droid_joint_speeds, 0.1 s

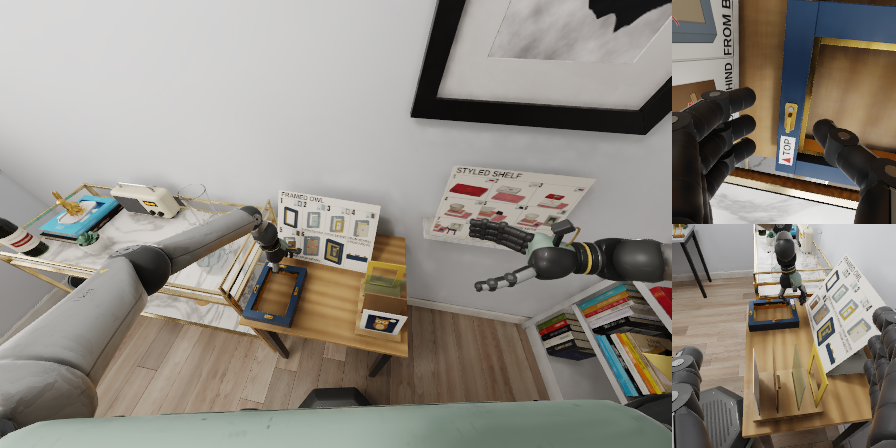R joints -36 62 46 116 -67 43 125, 399 -326 428, 30 89 -34, 95 -30 7, 126, tips 0 -75 145, 23 74 147, 0 74 147, -23 74 147. L joints 59 26 -83 59 -58 -21 101, 626 195 60, 17 -5 -98, -96 21 -18, 44, tips 0 32 145, 23 -30 147, 0 -30 147, -23 -30 147. Torso joints 906. Base. Camera 133 -4 842, 66 -2 -75, -3 -100 0

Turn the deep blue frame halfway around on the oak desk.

[-0.01, 0.00, -0.03, -0.02, 0.01, 0.00, -0.04, 0.00, 0.000, 0.000, 0.000, 0.000, 0.000, 0.000, 0.000, 0.000, 0.000, 0.000, 0.000, 0.000, -0.02, -0.19, -0.35, -0.41, 0.34, 0.27, -0.09, 0.67, 0.000, -0.015, 0.000, 0.000, 0.000, 0.000, 0.000, 0.000, 0.000, 0.000, 0.000, 0.000, 0.013, 0.000, 0.000, 0.00]
